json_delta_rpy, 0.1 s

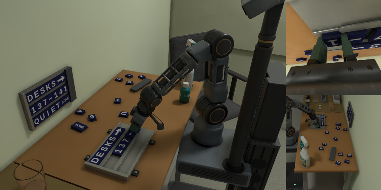R 384 145 33, 39 -4 -92, 11 99 0, 33. Base. Camera 111 970 690, 24 -84 -49, -96 -27 0

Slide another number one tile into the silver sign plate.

{"arm": {"position": {"x": 0.6, "y": 9.6, "z": 0.3}, "grip": 0.26}}
